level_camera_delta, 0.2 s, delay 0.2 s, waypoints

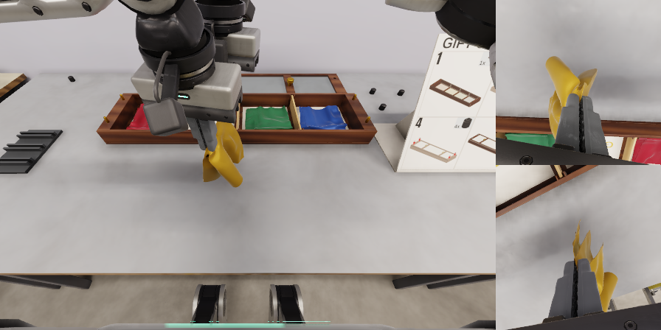R -43 221 320, -3 99 -10, 98 1 -20, 2. L -64 222 221, 2 99 10, -98 0 20, 2. Base. Head 0 52. Camera 408, 0 79 62, 100 0 0

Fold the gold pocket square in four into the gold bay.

R502482504500517500501 L488481508500517501499 B500500500 E504500
